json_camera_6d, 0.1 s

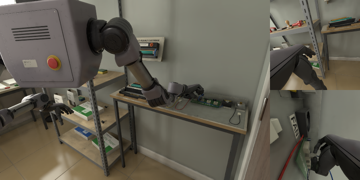R 466 53 1030, 76 61 -22, 61 -55 57, 2, tips 15 35 108, 22 58 110, 5 45 62, -12 43 56, -28 40 50. L -430 172 954, 44 82 36, -10 45 -89, 96, tips 15 12 123, 26 -105 124, 5 -106 125, -16 -106 122, -40 -102 103. Base. Camera 503, -7 -92 -38
{"right": {"position": [0.466, 0.053, 1.030], "rotation": [-0.223, 0.570, 0.791, 0.607, -0.553, 0.571], "gripper": 0.002, "thumb": [0.015, 0.035, 0.108], "index": [0.022, 0.058, 0.110], "middle": [0.005, 0.045, 0.062], "ring": [-0.012, 0.043, 0.056], "little": [-0.028, 0.040, 0.050]}, "left": {"position": [-0.430, 0.172, 0.954], "rotation": [0.891, -0.355, -0.282, -0.104, 0.445, -0.889], "gripper": 0.096, "thumb": [0.015, 0.012, 0.123], "index": [0.026, -0.105, 0.124], "middle": [0.005, -0.106, 0.125], "ring": [-0.016, -0.106, 0.122], "little": [-0.040, -0.102, 0.103]}, "base": [0.000, 0.000, 0.000]}

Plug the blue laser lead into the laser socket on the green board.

{"right": {"position": [0.464, 0.060, 1.030], "rotation": [-0.228, 0.563, 0.794, 0.608, -0.555, 0.568], "gripper": 0.000, "thumb": [0.020, 0.054, 0.098], "index": [0.021, 0.040, 0.098], "middle": [0.005, 0.045, 0.063], "ring": [-0.012, 0.042, 0.056], "little": [-0.027, 0.039, 0.051]}, "left": {"position": [-0.431, 0.172, 0.953], "rotation": [0.892, -0.355, -0.282, -0.104, 0.445, -0.890], "gripper": 0.096, "thumb": [0.015, 0.012, 0.123], "index": [0.026, -0.105, 0.124], "middle": [0.005, -0.106, 0.125], "ring": [-0.016, -0.106, 0.122], "little": [-0.040, -0.102, 0.103]}, "base": [0.000, 0.000, 0.000]}
